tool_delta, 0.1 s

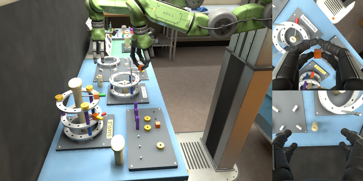R -190 387 932, -3 100 -2, 8 -2 -100, 113, tips 19 -68 147, 18 61 147, -18 63 147, -18 -61 146. L 32 365 786, 10 99 10, 75 -1 -67, 0, tips 18 6 146, 18 -7 146, -18 -15 147, -18 15 146. Base. Camera 564, 0 54 84, 100 0 0

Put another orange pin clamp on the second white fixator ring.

R486488549500494500482t500510500i500488500m500489500r500512500 L515458530503501482500t500498499i500504499m500505498r500495498 B500500500
